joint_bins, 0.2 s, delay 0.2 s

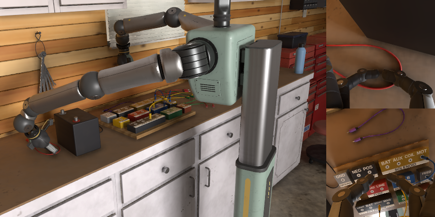R joints 110 12 -133 50 -75 38 -119, 688 -239 202, -2 -4 -100, -44 -90 5, 23, tips 0 -21 145, 23 102 129, 0 19 146, -23 98 133. L joints 77 27 -118 22 -40 59 105, 714 326 7, 16 -58 -80, -97 3 -22, 3, tips 0 11 129, 23 -99 132, 0 -10 130, -23 -102 129. Torso joints 829. Base. Camera -381 1207 658, 47 -82 -33, -87 -49 -2

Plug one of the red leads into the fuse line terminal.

128 128 128 129 128 127 128 48 128 128 128 128 128 128 128 128 128 128 128 128 129 133 133 135 123 123 122 8 128 128 128 128 128 128 128 128 128 128 128 128 128 128 128 128
